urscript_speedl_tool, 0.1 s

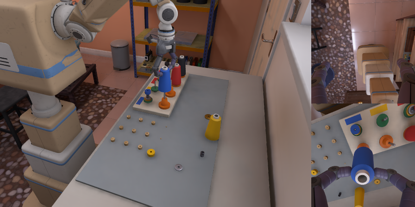R 37 429 769, 0 100 0, 65 0 76, 35, tips 0 -27 130, 0 25 130. L -481 423 1272, 0 100 0, 94 0 -34, 126, tips 0 75 146, 0 -74 147. Base. Camera 1480, 0 60 80, 100 0 0

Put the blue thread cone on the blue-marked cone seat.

speedl(in_tool([-0.002, 0.007, 0.019, 0.00, 0.00, 0.00]), a=5) # right
rq_move(214) # right
set_thumb([0.000, 0.000, 0.000]) # right
set_index([0.000, 0.000, 0.000]) # right
speedl(in_tool([0.000, 0.000, 0.000, 0.00, 0.00, 0.00]), a=5) # left
rq_move(0) # left
set_thumb([0.000, 0.000, 0.000]) # left
set_index([0.000, 0.000, 0.000]) # left
set_base([0.000, 0.000, 0.00])
